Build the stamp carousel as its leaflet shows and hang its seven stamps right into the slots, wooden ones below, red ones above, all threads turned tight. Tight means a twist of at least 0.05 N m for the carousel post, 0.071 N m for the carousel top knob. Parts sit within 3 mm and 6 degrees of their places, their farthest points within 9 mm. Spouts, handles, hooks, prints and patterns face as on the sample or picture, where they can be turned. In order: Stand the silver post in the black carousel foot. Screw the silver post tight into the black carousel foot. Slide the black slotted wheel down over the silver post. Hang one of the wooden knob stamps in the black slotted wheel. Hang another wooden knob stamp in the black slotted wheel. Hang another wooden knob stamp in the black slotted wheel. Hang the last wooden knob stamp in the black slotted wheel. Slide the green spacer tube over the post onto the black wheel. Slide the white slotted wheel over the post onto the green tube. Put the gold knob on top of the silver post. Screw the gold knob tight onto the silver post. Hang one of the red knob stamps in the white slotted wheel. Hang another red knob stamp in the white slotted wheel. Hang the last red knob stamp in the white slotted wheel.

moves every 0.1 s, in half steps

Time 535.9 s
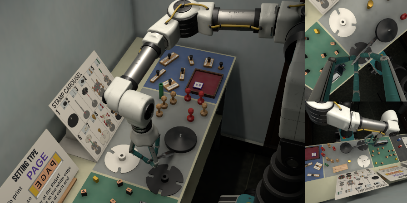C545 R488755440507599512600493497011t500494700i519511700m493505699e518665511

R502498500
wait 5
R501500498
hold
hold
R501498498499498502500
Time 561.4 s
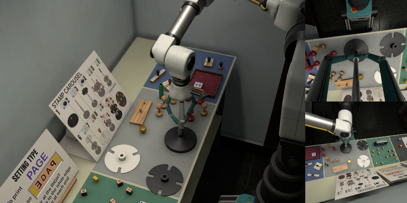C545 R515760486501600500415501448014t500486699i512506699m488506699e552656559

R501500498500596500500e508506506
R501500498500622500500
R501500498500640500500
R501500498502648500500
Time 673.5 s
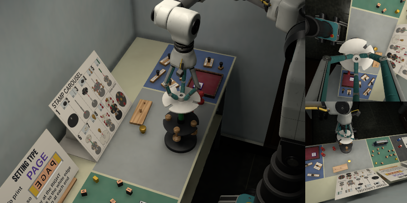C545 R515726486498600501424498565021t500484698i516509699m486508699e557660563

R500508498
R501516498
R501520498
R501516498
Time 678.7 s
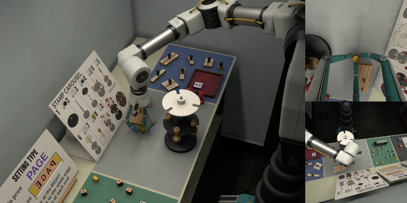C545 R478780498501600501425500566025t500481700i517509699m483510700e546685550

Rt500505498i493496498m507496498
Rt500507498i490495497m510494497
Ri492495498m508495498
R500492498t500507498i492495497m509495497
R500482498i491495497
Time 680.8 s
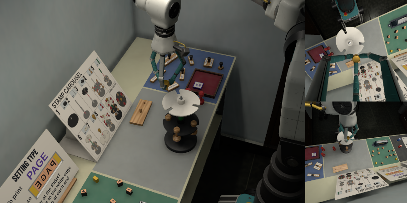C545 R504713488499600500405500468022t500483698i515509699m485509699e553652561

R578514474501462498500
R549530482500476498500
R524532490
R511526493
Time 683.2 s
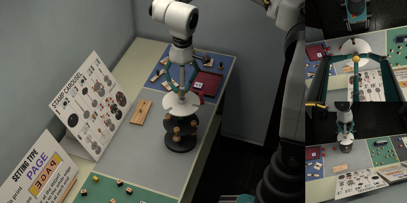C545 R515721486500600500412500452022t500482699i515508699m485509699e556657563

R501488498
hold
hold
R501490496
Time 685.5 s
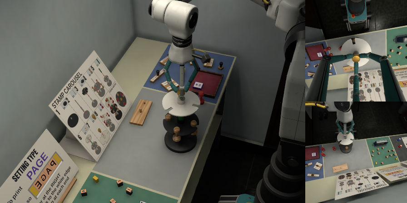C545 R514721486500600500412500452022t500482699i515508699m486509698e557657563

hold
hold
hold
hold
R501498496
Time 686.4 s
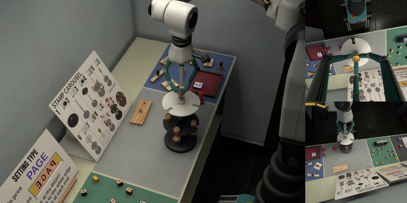C545 R514721486500600500412500452022t500482699i515508699m486508698e556657563

R499508496
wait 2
R500502498
R500498498
R500494498
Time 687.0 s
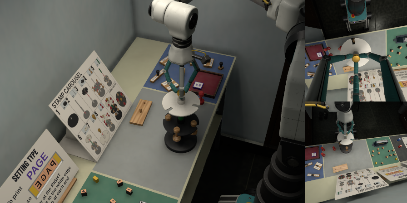C545 R514721486500600500412500452022t500482699i515508699m486508698e556657563

R500492498
R500490498
R500488498t500510497i485494495m511494496
hold
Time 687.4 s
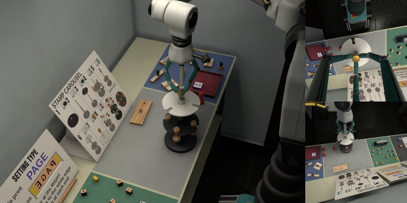C545 R514721486500600500412500452022t500482699i515508699m486508698e556657563

hold
hold
hold
R501498496
R501500496
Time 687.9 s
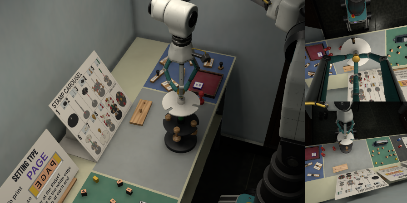C545 R514720486500600500412500452022t500483699i515509699m485508699e556656563

R501504496
R503508495
R501510496
R501508496
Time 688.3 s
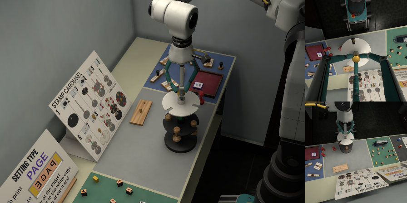C545 R514721486500600500412500452021t500482699i515509699m485508699e556657563

Rt500509498i487492495m512495496
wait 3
R501498498
R501496498
R501492498
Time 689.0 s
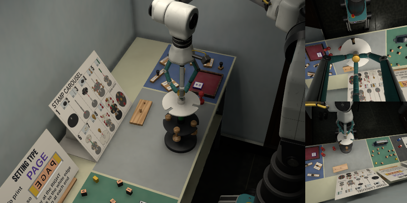C545 R514721486500600500412500452022t500482699i515508699m485508698e556657563

R501490496
R501488496
hold
hold
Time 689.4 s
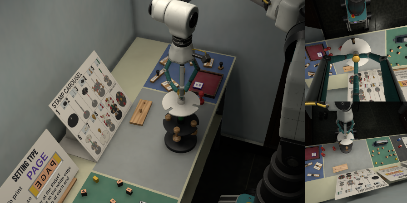C545 R514720486500600500412500452022t500482699i515508699m485508699e556656563

hold
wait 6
R500498498
R500502500
R500508500
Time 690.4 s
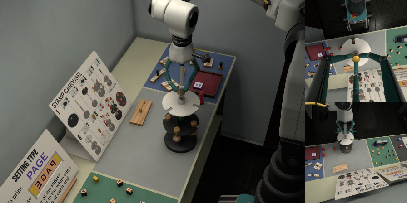C545 R514720486500600500412500452022t500482699i515508699m485508699e556656563

R500510500
R500508498
R500504498
hold
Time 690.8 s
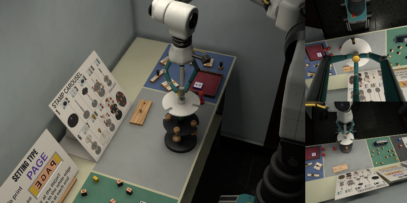C545 R514721486500600500412500452022t500482699i515508699m486508698e556657563

hold
R500500498
R500498498
R500494498t501510497i485493495m510495497
R500490498
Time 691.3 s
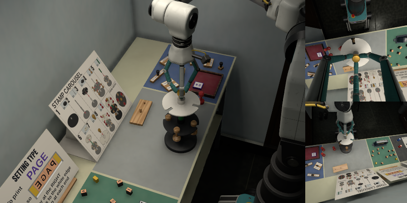C545 R514721486500600500412500452022t500482699i515508699m486508698e556657563

R500488498
R501488498
hold
hold
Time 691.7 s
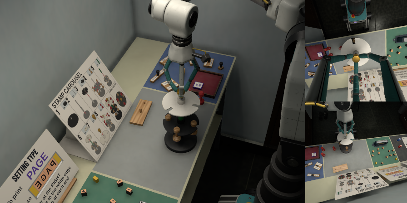C545 R514720486500600500412500452022t500483699i515509699m485509699e556657563

hold
hold
R499498496502500501500m512494496
R499500494
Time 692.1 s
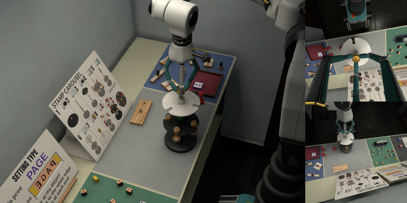C545 R514720486499600501412500452022t500483699i514509699m485509699e556656563

R499504494503500503500
R501508494
R501510494
R499510494
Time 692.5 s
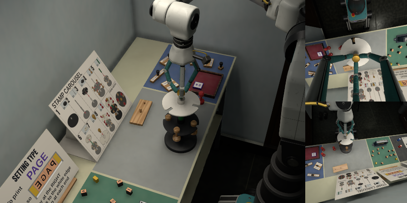C545 R514721486498600502412499452021t500482699i515508699m485508699e556657562

hold
Ri486492495m511496497
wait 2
R497500497
R497498497
R499494496
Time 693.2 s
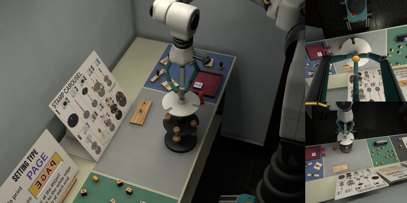C545 R514721486498600502412499452022t500482699i515508699m485508699e556657562

R499492496
R499490496
R499488496
hold
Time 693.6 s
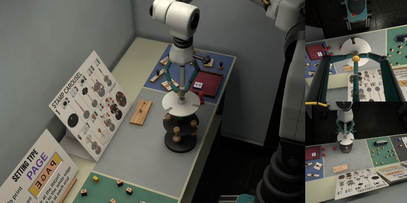C545 R514721486498600502412499452022t500482699i515508699m485508699e556657562

hold
hold
R499494496
hold
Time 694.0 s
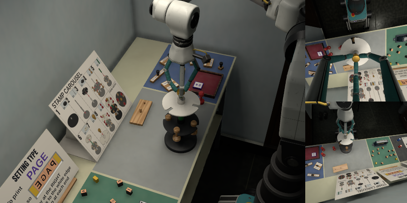C545 R514720486498600502412499452022t500482699i515508699m485508699e556656562

hold
hold
R501500498500500498500
R501502498
R503506497497500497500
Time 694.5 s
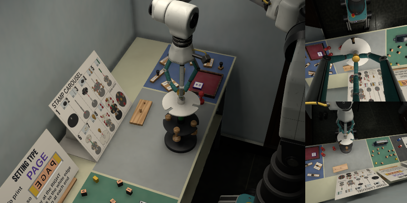C545 R514720486499600501412500452021t500482699i515508699m485508699e555656562

R503506497
hold
R501502498
hold
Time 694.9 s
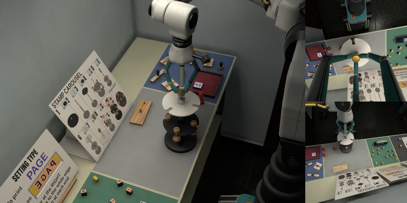C545 R514721486500600500412500452021t500482699i515508699m485508699e556657563

hold
R501500498500528500500e507496504
R501500496500558500500
R501500496500596500500
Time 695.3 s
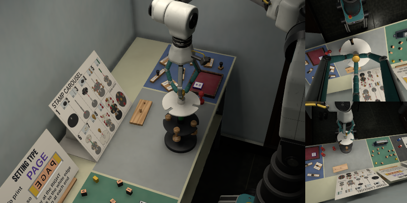C545 R514721486500600500408500462021t500482699i515508699m485509699e556657563

R501500496500624500500
R499500496500642502500
R499498496500650502500e505494503
R501498496500652502500
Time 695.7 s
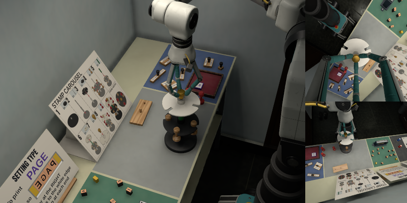C545 R514721486500600501408499540022t500482699i514508699m485509699e556656563

R501498496498654500500i487492495m512494496
R501498496498654500500e507496504
R501498496498654500500
R501498496500654502500
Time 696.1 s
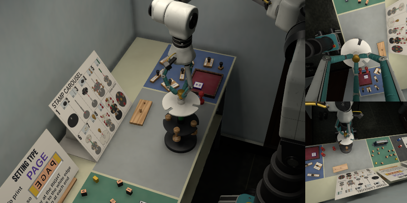C545 R515721486500600500467500594021t500483699i514508699m485509699e556655563

R501500496500654502500e508496506
R501498496500654502500
R501498496499656502500
R499498496498656500500t501508498e507494503
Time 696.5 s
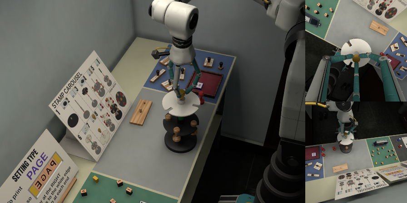C545 R515721486500600501548500588021t500484699i515509699m485510699e556654562

R499498496498654500500m512492496
R501498496498654500500
R501500496500654502500
R501500496500654502500e508494506
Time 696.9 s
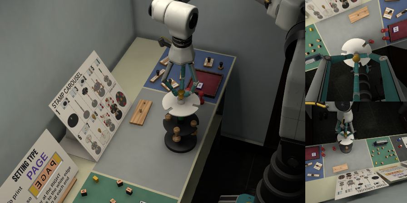C545 R515721486500600500597500524021t500483699i516508699m486510699e556653563

R501498496500654502500
R501498496500654500500i485493494
R499498496498654500500m510491495e507490503
R499500496498654500500
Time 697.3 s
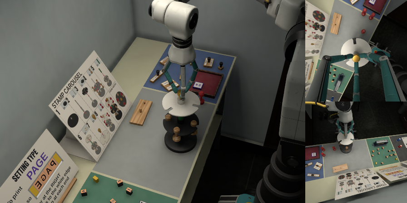C545 R515721485500600500589500454021t500483699i516508699m486509699e556652563

R499500496500652502500
R501498496500636500500t501509497i485494495m509493497
R499498496500614500500
R499498496500576500500
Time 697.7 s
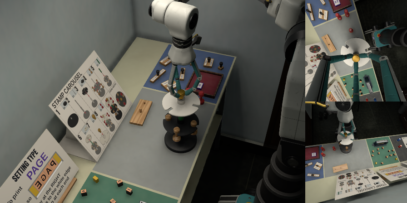C545 R515721485500600500527501404022t500482699i515508699m486508699e556651563

hold
hold
hold
hold
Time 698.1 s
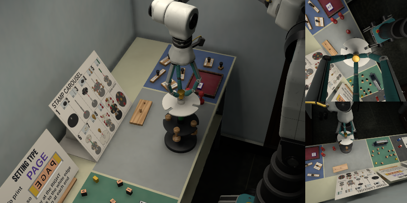C545 R515721485500600501515501401022t500482699i515508698m485508699e556651562

hold
Rt501508498i489496497m508496498
Rt500503499i496498499m503498499
Rt500499500i501500500m499500500
R501500496500494500500t500499500i501501500m499501500
R501500498500472500500t500499500i501501500m498501500
R501500498500444500500t500499500
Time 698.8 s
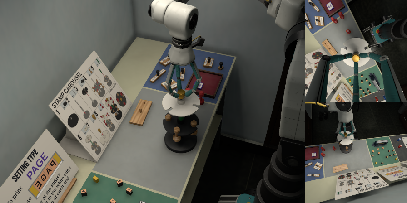C545 R514721485500600500519500402026t500480699i517509699m484509699e556651562

R501498498500406500500e507504504
R501498498500378500500
R500498498502360500500
R501498498502352500500
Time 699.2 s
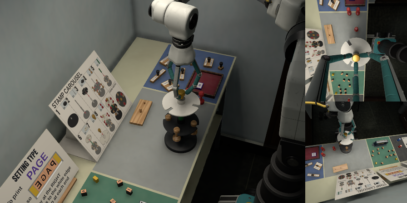C545 R514721485500600500569500427027t500479699i518510699m483509699e556652563

R500498498502348500500
R501498498500346500500e507506504
R501498498500346500500i500500499
R501498498500346500500
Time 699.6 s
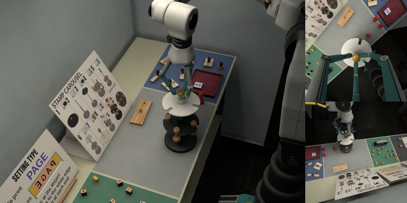C545 R514721485500600500600500501028t500479699i518510699m483509699e556653563

R501498498502346500500
R501498498502346500500
R501498498502346500500e505506503
R501498498500346500500
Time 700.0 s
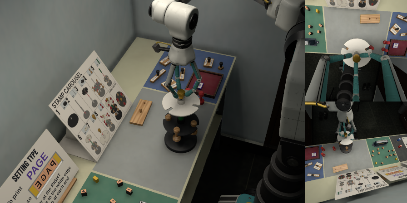C545 R514721485500600501567500574028t500479699i518510698m483509699e556654563

R501498498500346500500
R501498498500346500500
R500498498502346500500e502504501
R499498496502346500500
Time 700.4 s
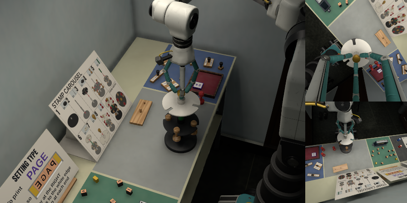C545 R515721486499600500490500600028t500479699i518510698m482509699e557655563

R499498496502344500500
R501498496502344500500
R501498498502346500500
R501498498501346498500e505506505
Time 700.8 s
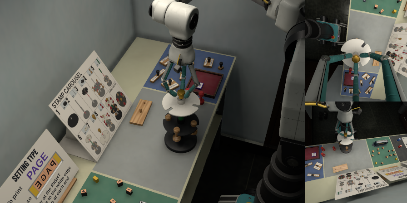C545 R514721485499600501420499560028t500479699i518510698m482509699e556656563

R501498498501346498500
R501498498501348498500
R501498496500364500500
R499498496500388500500
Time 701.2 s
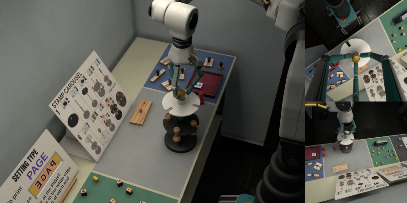C545 R515721485500600501401500483028t500479699i518510698m482509699e556657563

R500498498500424500500e507500504
R501498498i500500501m499501500
hold
hold
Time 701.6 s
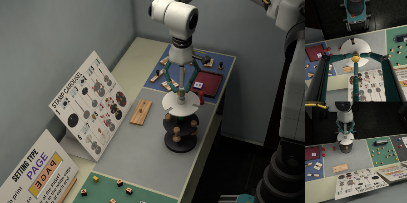C545 R514721485500600500412500453029t500479699i518510699m482510699e556657563

hold
hold
Rt500502500i498500500m502499500
R501498498500506500500t500504500i496498500m504498500
R500498498500528500500t500500501i500501500m500501500
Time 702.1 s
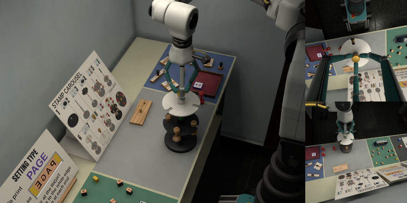C545 R515721485500600500412500452026t500480699i516509699m483509699e556657563

R500498498500556500500t500503499i496498499m504498499
R499498496500592500500t500507497i492495497m509495497
R501498496500622500500
R501498496500640502500t500508498i491495497m509495497e505494503
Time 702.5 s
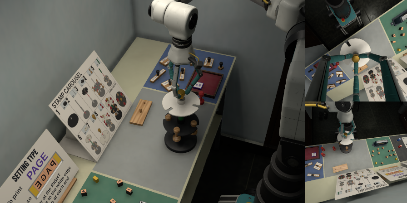C545 R514722486500600500400500501022t500481699i514508698m485509699e556657563

R501498496500650502500t500508498m509494497
R501498496500652502500t500509498i490494497m511493497
R501498496498654500500t500510497i489493496m513492495
R501498496498654500500i489492496e507494504
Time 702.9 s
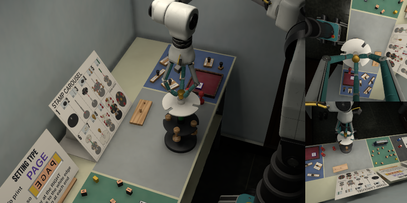C545 R514722486500600501425499566022t500482699i514509699m485509699e556656562

R501498496498654500500
R501498496500654500500m513491495
R501498496500654500500
R501498496500654502500
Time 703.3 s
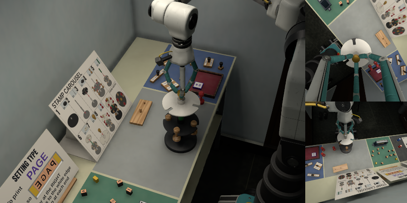C545 R514722486500600501508499600022t500483699i514509699m485510699e556655563

R501498496500654502500e508494506
R501498496499654502500
R501498494499654502500
R501498494498656500500
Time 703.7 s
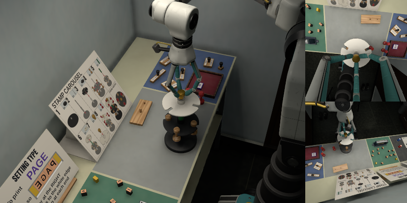C545 R515722486500600501579500561022t500483699i514509699m486510699e556654563

R499498494498656500500e504492501
R499498496500654500500
R499498496500654500500
R499498496500654502500t500508498i486492495m511490496
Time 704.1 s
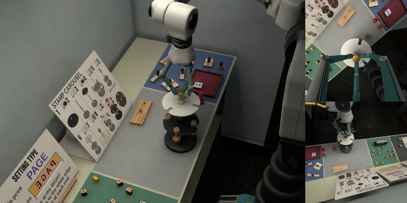C545 R515722486500600501599500483021t500483699i515509699m486510699e556653563

R499498496500654502500
R499498496500654502500e507492504
R499498496499652502500
R499498496499636502500
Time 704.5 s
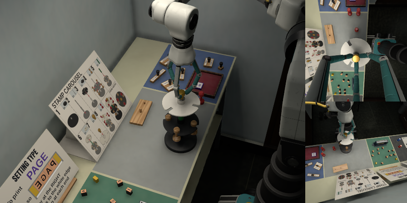C545 R515722485500600501554501416021t500482699i515508699m486509699e556652562

R499498496498614500500
R499498496500576500500t500510497i486494495m510491496
hold
hold
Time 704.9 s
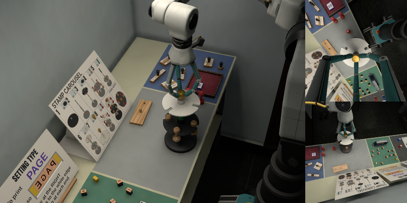C545 R515722485500600501517501401021t500482699i515508699m486508699e556651562

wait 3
Rt500507498i490495497m508493497
Rt500502499i497498499m503498499
Rt500499500i501500500m499500500
R500498498500494500500t500499500i501501500m499501500
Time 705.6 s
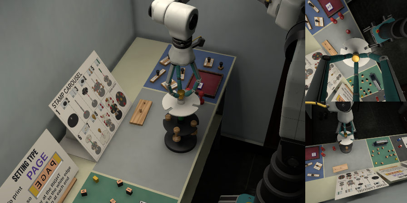C545 R515722485500600501515501401024t500480699i516508699m485509699e556651562

R500498498500472500500t500499500i501501500m498501500
R501498498500444500500t500499500i501501500e507500504
R501498498500408500500
R501498498500378500500
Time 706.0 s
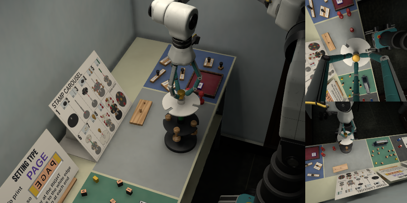C545 R514722485500600500546500411028t500479699i518510699m484510699e556651563

R501498498502360500500
R501498498502352500500
R501498498502348500500e505506505
R501498498500346500500
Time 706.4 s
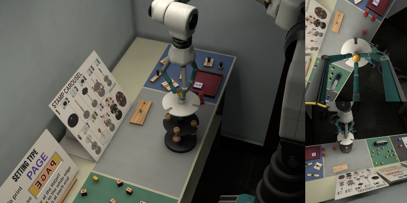C545 R514722485500600501595500470028t500479699i518510699m484510699e556653563

R501498498500346500500
R501498496500346500500
R501498496502346500500e502506501
R501498496502346500500
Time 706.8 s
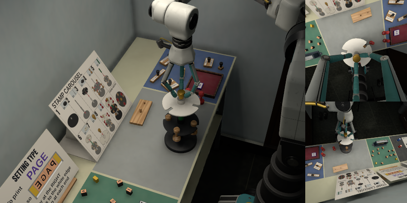C545 R514722485500600500586500550028t500479699i518510699m483510699e556654563

R501498498502346500500
R501498498502346500500
R501498498500346500500e507506504
R500498498500344500500
